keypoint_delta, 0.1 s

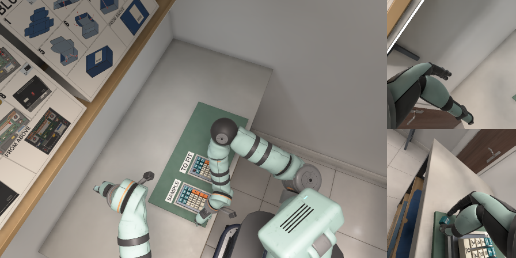R 9 1238 199, 0 100 0, -84 0 -55, 12, tips 13 22 105, 13 57 105, 5 37 63. L -246 812 203, 0 100 0, 92 0 -40, 81, tips 13 10 103, 18 -89 104, 3 -90 105. Base. Camera 2113, -2 89 46, 100 3 0

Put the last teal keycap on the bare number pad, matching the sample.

R500502500494501497505501504t500505500i500495500m500500500 L501500500499500500499499500 B500500500
